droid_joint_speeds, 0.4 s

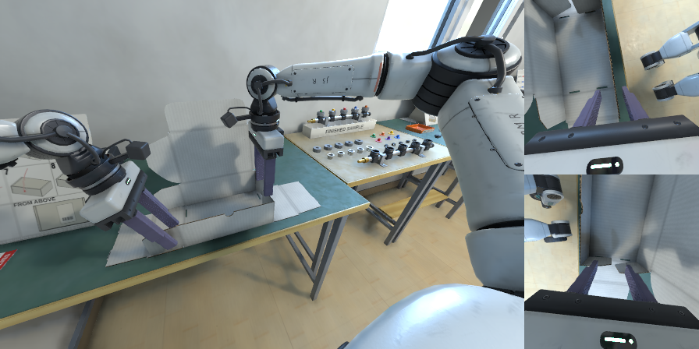R joints 129 43 -123 92 -64 85 -37, 487 -264 88, 2 -1 -100, 97 -23 2, 65. L joints 119 17 -118 83 -43 63 -53, 478 -6 55, -7 -34 -94, -97 22 0, 50. Torso joints 195. Base. Head -32 33. Camera 143 -46 385, 71 -44 -55, -53 -85 0

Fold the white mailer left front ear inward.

[0.00, 0.00, 0.00, 0.00, 0.00, 0.00, 0.00, 0.48, -0.22, -0.20, 0.07, -0.71, 0.02, 0.31, -0.32, 0.61, 0.000, 0.000, 0.000, 0.000, 0.00, 0.00]
